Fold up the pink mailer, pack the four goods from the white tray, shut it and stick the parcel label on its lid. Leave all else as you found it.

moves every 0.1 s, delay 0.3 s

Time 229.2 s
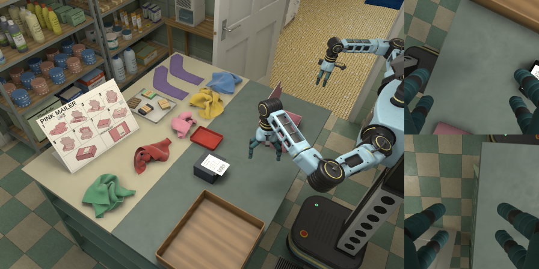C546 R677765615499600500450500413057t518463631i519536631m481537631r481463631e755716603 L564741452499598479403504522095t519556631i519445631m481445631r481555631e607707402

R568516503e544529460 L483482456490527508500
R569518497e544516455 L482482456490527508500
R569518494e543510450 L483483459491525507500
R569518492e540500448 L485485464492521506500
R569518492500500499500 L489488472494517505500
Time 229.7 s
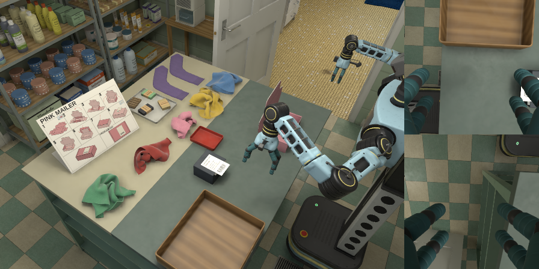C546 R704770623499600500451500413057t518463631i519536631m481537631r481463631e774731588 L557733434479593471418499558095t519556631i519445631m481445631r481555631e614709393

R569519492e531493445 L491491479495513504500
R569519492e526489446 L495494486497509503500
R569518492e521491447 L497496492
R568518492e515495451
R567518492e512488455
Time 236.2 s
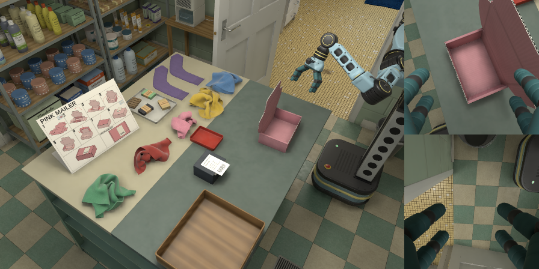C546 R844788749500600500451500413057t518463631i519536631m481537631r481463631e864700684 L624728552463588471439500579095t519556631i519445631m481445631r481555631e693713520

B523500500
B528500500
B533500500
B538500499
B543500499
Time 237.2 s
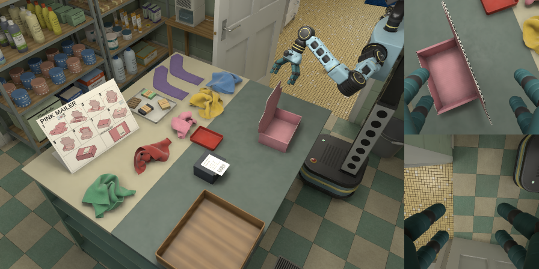C546 R816788766500600500451500413057t518463631i519536631m481537631r481463631e837700701 L596727570463588471439500579095t519556631i519445631m481445631r481555631e665713538

B565500500
B567500499
B569500499
B570501500
B571501500
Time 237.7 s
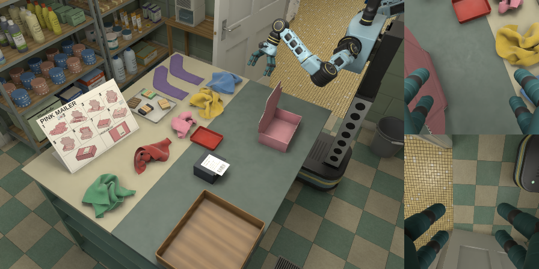C546 R789788784500600500450500413057t518463631i519536631m481537631r481463631e809700718 L568727588463588471439500579095t519556631i519445631m481445631r481555631e637713556

B572500499
B573499499
B572500499
B571500500
B570500500
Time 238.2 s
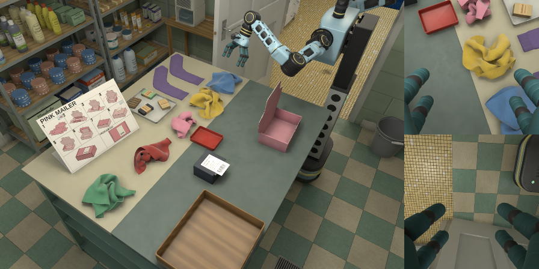C546 R758788803500600500450500413057t518463631i519536631m481537631r481463631e778700738 L536728608463588471439500579095t519556631i519445631m481445631r481555631e605713576

B568500500
B566500499
B563500499
B560500499
B557501500
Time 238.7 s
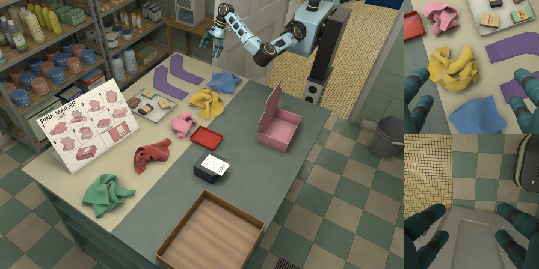C546 R724788825500600500450500413057t518463631i519536631m481537631r481463631e748700757 L503728630463588471439500580095t519556631i519445631m481445631r481555631e575713595

B554500500
B549500500
B545500499
B540500499
B536500500
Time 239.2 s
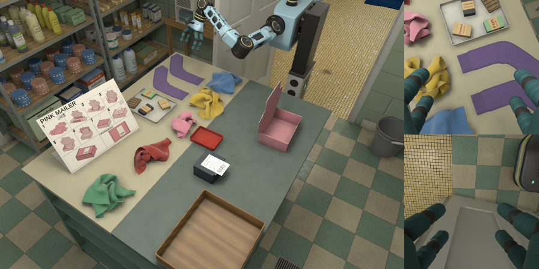C546 R702788839500600500450500413057t518463631i519536631m481537631r481463631e723700773 L480728644463588471439500580095t519556631i519445631m481445631r481555631e550713611

B530500500
B525500500
B519500500
B514500500
B509500500
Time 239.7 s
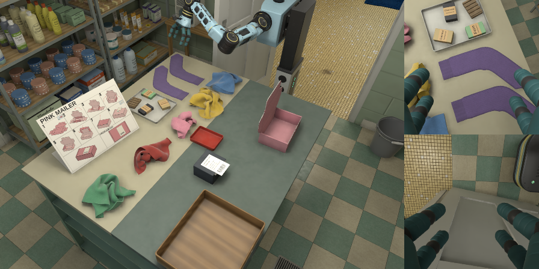C546 R688788848500600500450500414057t518463631i519536631m481537631r481463631e708700782 L465728654463588471440501580095t519556631i519445631m481445631r481555631e535713621

hold
hold
hold
L497510488500501500500t500498500i500503500m500503500r500498500
L492521476500502499500t500494501i500509501m500509501r500492501
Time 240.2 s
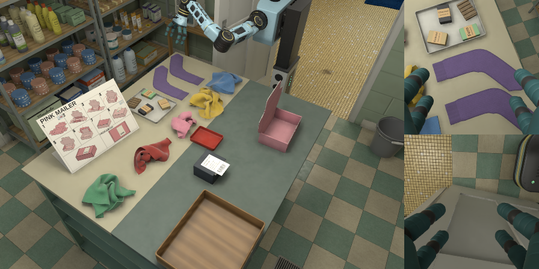C546 R684788850500600500450500413057t518463631i519536631m481537631r481463631e705700785 L462728656463588471440500580095t519556631i519445631m481445631r481555631e531713623

L488533462501503499500t500499500i500501500m500501500r500499500
L486539454501504499500i500498500m500498500
L485542449501504500500
L485543448501505499500
L485544448500505499500
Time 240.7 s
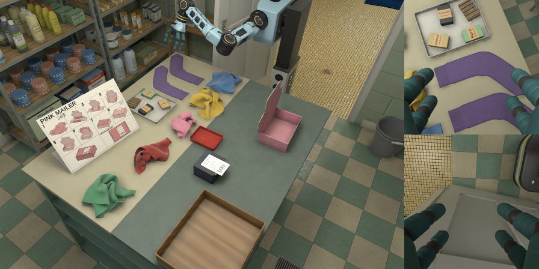C546 R684788850500600500450500413057t518463631i519536631m481537631r481463631e705700785 L459737646463589473442500581089t519553631i519448631m481448631r481552632e536718619

L485544449500505499500r500501500e517516492
L485544449500504500500
L484544449501504500500
L484544448501504500500
L484543449501505500500
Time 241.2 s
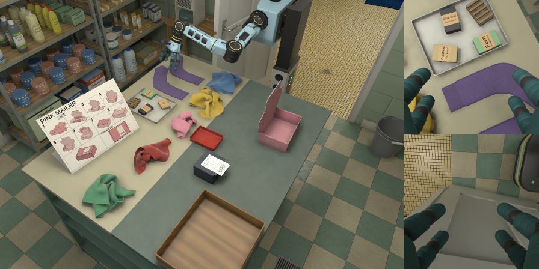C546 R684788850500600500450500413057t518463631i519536631m481537631r481463631e705700785 L453755624463590477448501585092t519554631i519446631m481446631r481554631e543725615

L486538455500504500500
L489532463500504500500
L492523472
L494516480
L496509488
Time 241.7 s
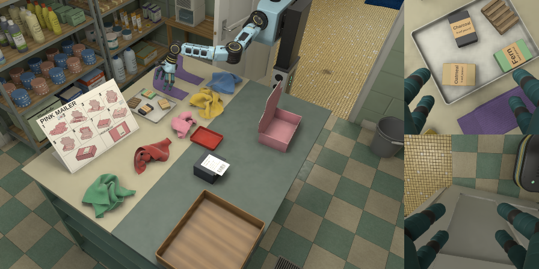C546 R684788850500600500450500413057t518463631i519536631m481537631r481463631e705700785 L446772605463591480453500588092t519554631i519446631m481446631r481554631e543725616

L498504495
hold
hold
hold
hold
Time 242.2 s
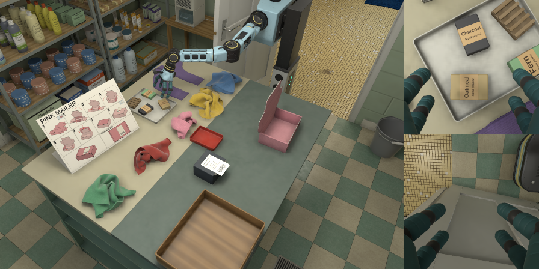C546 R684788850500600500450500413057t518463631i519536631m481537631r481463631e705700785 L445777599463591481454500589092t519554631i519446631m481446631r481554631e541724616

hold
hold
L500499501
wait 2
L499511499t500498500i500503500m500503500r500497500
L497524497t500493501i500511501m500511501r500489501
L496538495t500497501i500504501m500504501r500496501
L496544495t500501500i500499500m500499500r500501500
L498542496i500496499m500496499r500504499
L500536498
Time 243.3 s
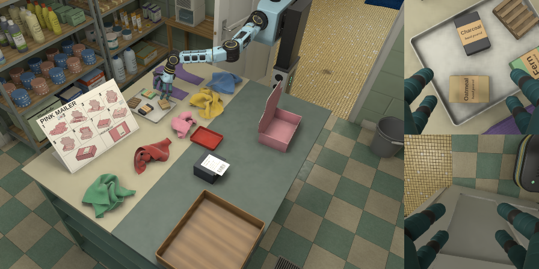C546 R684788850500600500450500413057t518463631i519536631m481537631r481463631e705700785 L444783599463591481454500589081t519549632i519452632m481452632r481548632e539723617

L501527500
L501520500
hold
L501505500
hold
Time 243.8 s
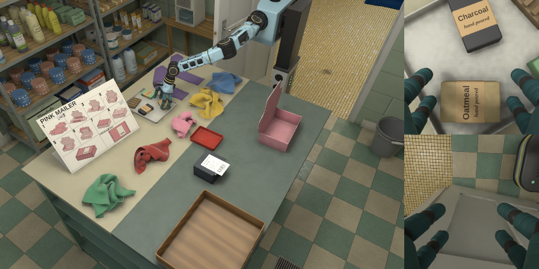C546 R684788850500600500450500413057t518463631i519536631m481537631r481463631e705700785 L443798598463591481454500589088t519552631i519448631m481448631r481552631e534722621

Lt500495500i500506500m500506500r500494500
Lt500489500i500511500m500511500r500489500
Lt500489500
Lt500495500i500511500m500511500r500489500
Lt500488499i500523498m500525498r500475498
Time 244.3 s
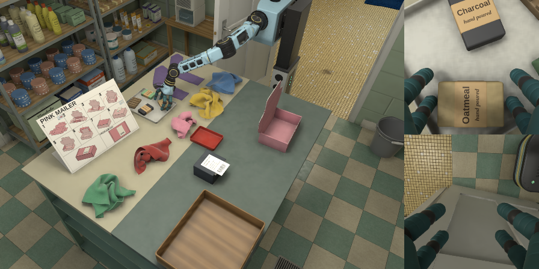C546 R684788850500600500450500413057t518463631i519536631m481537631r481463631e705700785 L443799597463591481454500589078t519547632i519453631m481453631r481547631e534722621

Lt500479497i500535493m500539493r500461493
Lt500486498i500523495m500533495r500467495
Lt500510501i500483502m500504500r500496500
Li500474504m500505500r500495500
Lt500512501
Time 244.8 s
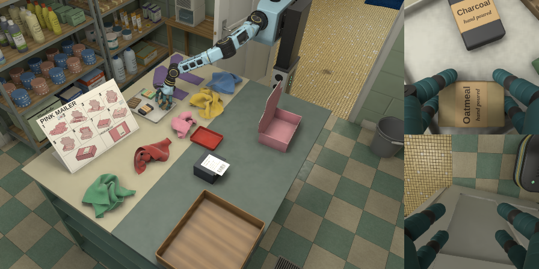C546 R684788850500600500450500413057t518463631i519536631m481537631r481463631e705700785 L443799597463591481454500589023t519525629i519486627m481456631r481544631e534722621

Lm500507500r500493500
Lm500508500r500492500
Lm500509500r500491500
L500491501m500510500r500490500
L500475501m500511499r500489499
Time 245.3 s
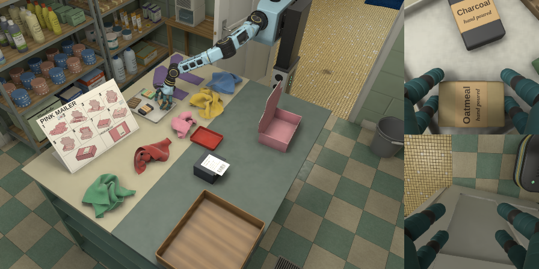C546 R684788850500600500450500413057t518463631i519536631m481537631r481463631e705700785 L443799597463591481454500589064t519541631i519460631m481455631r481545631e534722621

L501457503500499500500m500512499r500488499
L505442505500496500500m500513499r500487499
L510435510500492500500
L515433517500488500500m500514500r500486500
L520436524499486500500m500515500
L525440530499485500500m500516499r500485499
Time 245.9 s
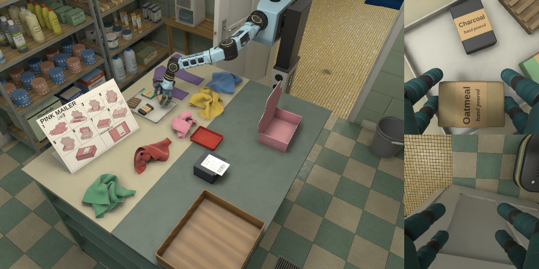C546 R684788850500600500450500413057t518463631i519536631m481537631r481463631e705700785 L444785599463591480452500588065t519541631i519460631m481455631r481545631e540723617

L529444534499484500500r500484499
L531446537500484499500m500517499r500483499
L532448538500484499500m500518499r500482499
L532449540500484499500r500481499
L531451539500484499500m500519499
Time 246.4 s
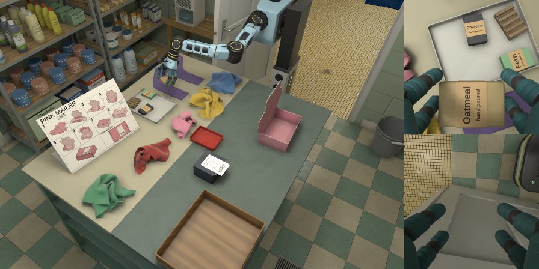C546 R684788850500600500450500413057t518463631i519536631m481537631r481463631e705700785 L454758611467590472434499575065t519541631i519460631m481456631r481545631e546724614

L530453537500485499500m500520499r500480499
L527457533500486498500r500479499
Re500500500 L522466526500489498500m500521499e491480504
Re500500500 L517474520500492498500m500522498r500478498e497473502
L514480517500494499500m500523498r500477498e502470501
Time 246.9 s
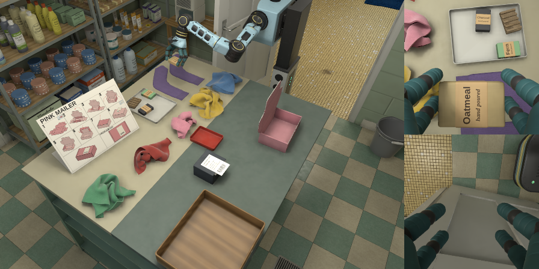C546 R684788850500600500450500413057t518463631i519536631m481537631r481463631e705700785 L466739625473590466420499560065t519541631i519460631m481456631r481544631e543721615

L512481517501495499500e502472502
L512481517m500524498r500476498e503472502
L511482516m500525498r500475497e502475503
L507487511m500525497e502483502
L504493505500500500500m500526497r500474497
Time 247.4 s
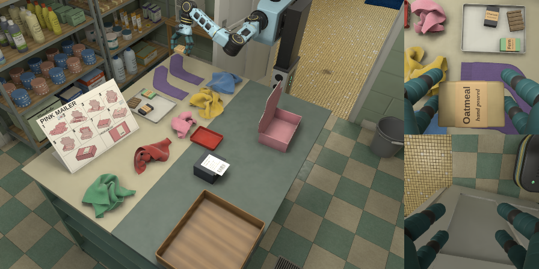C546 R684788850500600500450500413057t518463631i519536631m481537631r481463631e705700785 L473728633478591464414500551065t519541631i519460631m481456631r481544631e543710616

Lm500527497r500473497
hold
Lm500528497r500472496
Lm500529496r500471496
hold
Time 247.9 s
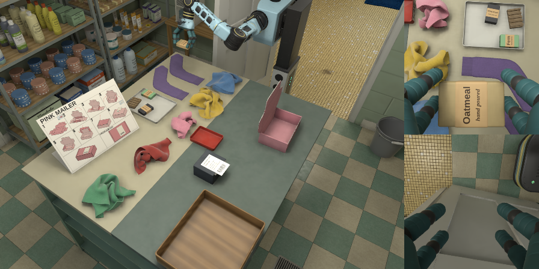C546 R684788850500600500450500413057t518463631i519536631m481537631r481463631e705700785 L475725636479591464414500550065t519541631i519460631m481456631r481544631e544705616

Lm500530496r500470496
hold
Lm500531495r500469495 B498500500
Lr500468495 B495500500
Lm500532495r500467495 B494500500
Lm500533495 B493500500
Lm500533494r500466494 B491500500
Lm500534494 B490500500
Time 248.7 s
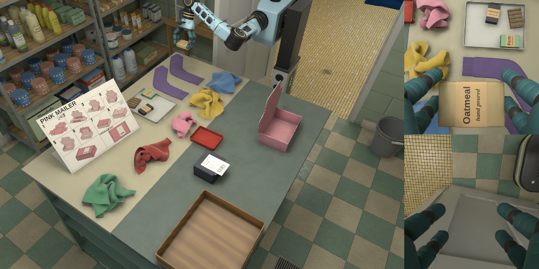C546 R686788849500600500450500413057t518463631i519536631m481537631r481463631e706700784 L476725636479591464414500550065t519541631i519460631m481456631r481544631e545705615

Lr500465494 B490500500
Lm500535494r500465493 B490500500
Lm500536493r500464493 B489500500
B490500500
Lm500537493r500463493 B490500500
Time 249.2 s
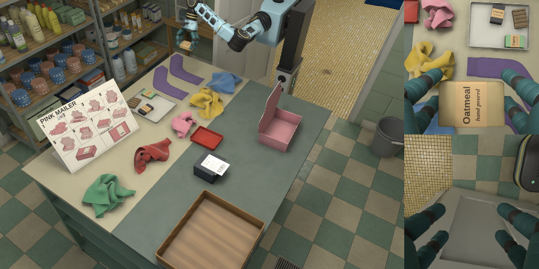C546 R690788847500600500450500413057t518463631i519536631m481537631r481463631e710700781 L481725633479591464414500550065t519541631i519460631m481456631r481544631e549705612

Lr500462492 B491500500
Lm500538492 B492500500
Lr500461492 B493500500
Lm500539492r500461491 B494500500
Lm500539491r500460491 B496500500
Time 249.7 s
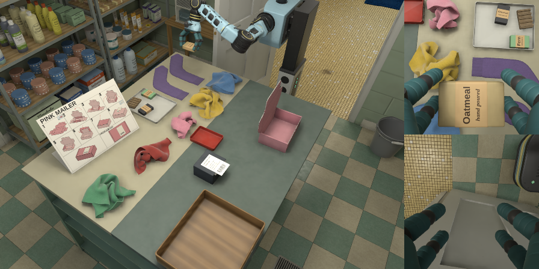C546 R694788844500600500450500413057t518463631i519536631m481537631r481463631e714700778 L485725630479591464414500550065t519541631i519460631m481456631r481544631e554705610

Lm500540491 B498500500
hold
Lm500541491r500459491 B498500500
Lm500541490r500459490 B497500500
Lm500542490 B495500500
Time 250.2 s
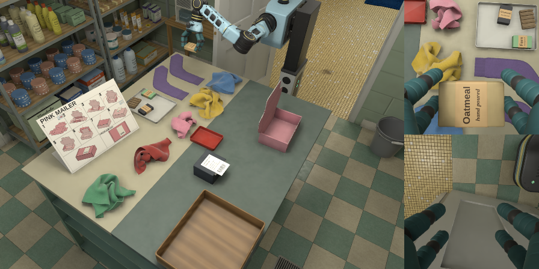C546 R696788843500600500450500413057t518463631i519536631m481537631r481463631e716700777 L487725629479591464414500550065t519541631i519460631m481456631r481544631e555705609

Lr500458490 B494500501
B493500501
Lm500543490 B492500500
Lr500457490 B490500499
B490500500
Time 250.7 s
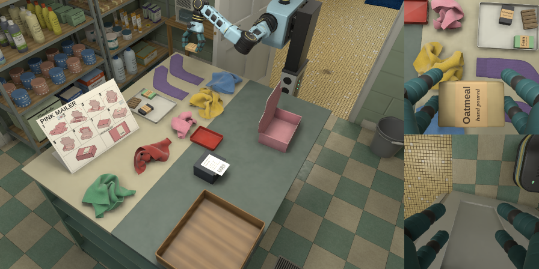C546 R698788841500600500450500413057t518463631i519536631m481537631r481463631e718700776 L489725627479591464413500550065t519541631i519460631m481456631r481544631e558705607

B490500500
Lm500544489r500456489 B489500500
B489500500
B490500500
B491500500
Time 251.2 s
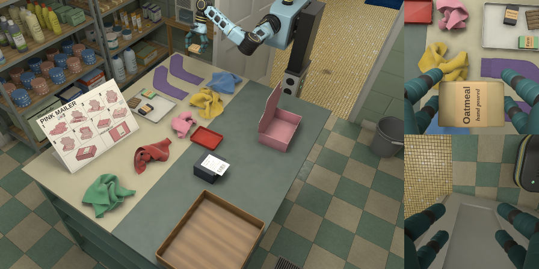C546 R702788839500600500450500413057t518463631i519536631m481537631r481463631e722700773 L493725625479591464414500550065t519541631i519460631m481456631r481544631e562705604

B492500500
B493500501
B495500500
B496500500
hold
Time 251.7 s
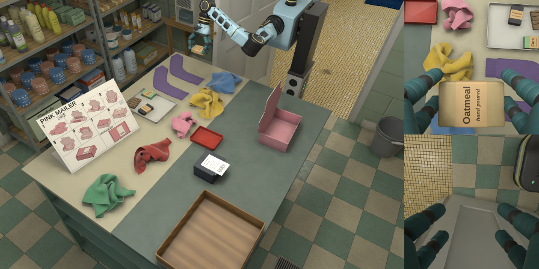C546 R706788836500600500450500413057t518463631i519536631m481537631r481463631e726700771 L497725622479591464413500550065t519541631i519460631m481456631r481544631e566705602

hold
B499500500
B497500500
B495500500
B494500500
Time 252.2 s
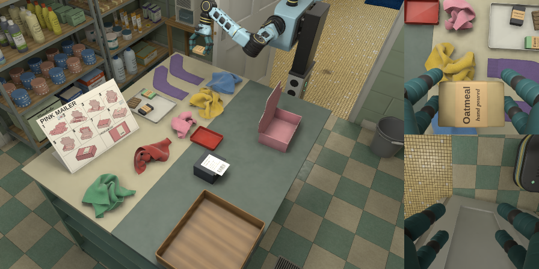C546 R707788836500600500450500413057t518463631i519536631m481537631r481463631e727700770 L498725622479591464413500550065t519541631i519460631m481456631r481544631e567705601

B492500500
B491500500
B490500500
B490500500
B490500500
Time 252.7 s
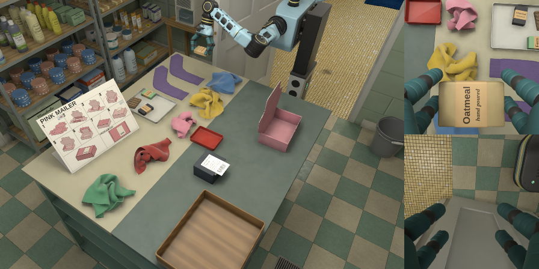C546 R710788834500600500450500413057t518463631i519536631m481537631r481463631e730700768 L501725620479591464413500550065t519541631i519460631m481456631r481544631e570705599

B490500500
B490500500
B490500500
B491500500
B492500500
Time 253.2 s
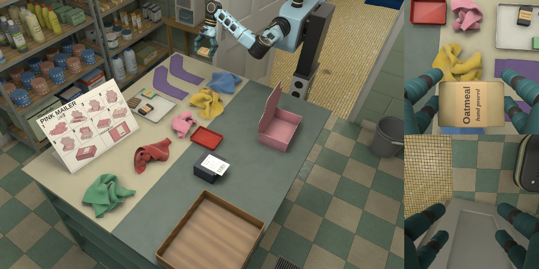C546 R714788831500600500450500413057t518463631i519536631m481537631r481463631e734700765 L506725617479591464413500550065t519541631i519460631m481456631r481544631e574705597

B493500500
B494500500
B496500500
hold
hold
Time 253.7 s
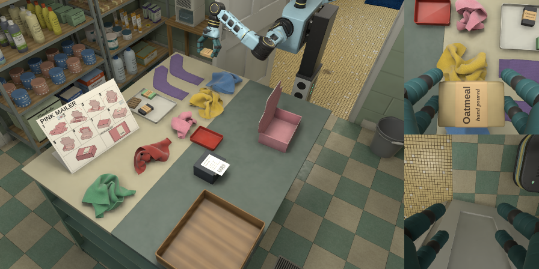C546 R718788829500600500450500413057t518463631i519536631m481537631r481463631e738700763 L509725615479591464413500550065t519541631i519460631m481456631r481544631e578705594

B498500500
B497500500
B495500500
B494500501
B492500501
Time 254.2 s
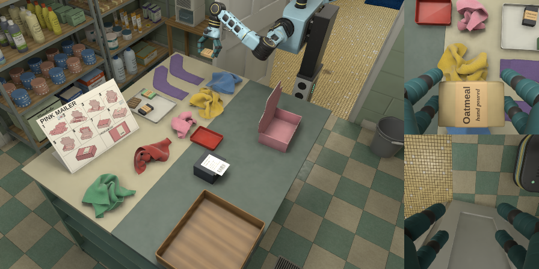C546 R718788828500600500450500413057t518463631i519536631m481537631r481463631e739700763 L510725614479591464413500550065t519541631i519460631m481456631r481544631e578705594

B491500500
B490500499
B490500500
B490500500
B489500500
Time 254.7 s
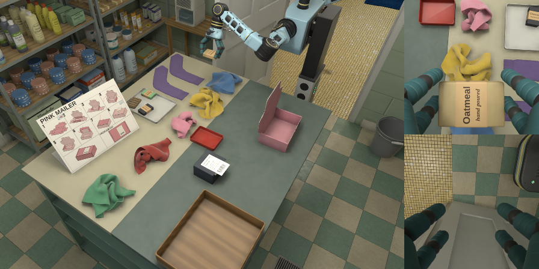C546 R722788826500600500450500413057t518463631i519536631m481537631r481463631e742700760 L513725612479591464413500550065t519541631i519460631m481456631r481544631e582705591

B489500500
B490500500
B491500500
B492500500
B494500500
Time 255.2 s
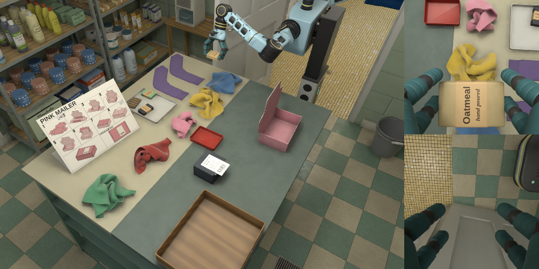C546 R727788823500600500450500413057t518463631i519536631m481537631r481463631e747700758 L518725609479591464413500550065t519541631i519460631m481456631r481544631e587705589

B495500500
hold
B498500500
hold
B498500500
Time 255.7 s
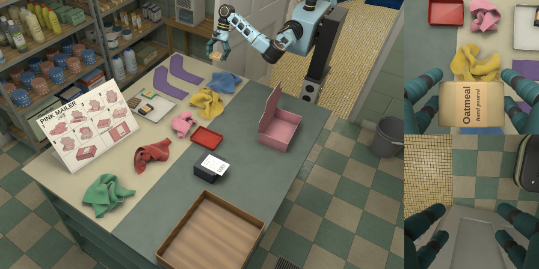C546 R729788821500600500450500413057t518463631i519536631m481537631r481463631e749700756 L521725607479591464413500550065t519541631i519460631m481456631r481544631e589705587

B497500501
B495500500
B493500500
B492500500
B491500500
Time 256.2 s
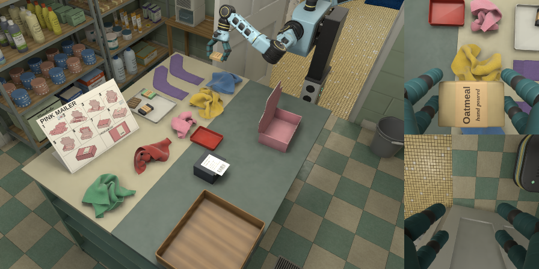C546 R730788821500600500450500413057t518463631i519536631m481537631r481463631e750700755 L522725606479591464413500550065t519541631i519460631m481456631r481544631e590705586

B491500500
B490500500
B489500500
B489500500
B490500500
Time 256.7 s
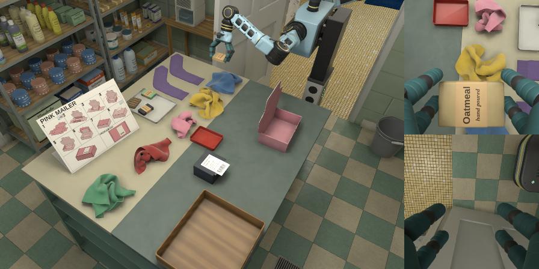C546 R734788818500600500450500413057t518463631i519536631m481537631r481463631e754700753 L526725604479591464413500550065t519541631i519460631m481456631r481544631e594705584

B490500500
B491500500
B492500500
B494500500
B495500500
